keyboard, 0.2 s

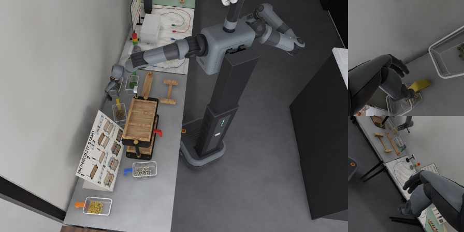R 579 1081 1522, -3 95 31, -99 0 -11, 44, tips 16 16 124, 26 77 125, 6 77 124, -13 41 66. L -377 1355 1043, 29 92 -28, 93 -19 32, 44, tips 17 -16 123, 26 -76 125, 6 -77 125, -15 -77 121. Base. Camera 1462, 4 84 55, 100 -5 0

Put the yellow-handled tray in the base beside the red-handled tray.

R> x1 L> d7 f16 w2
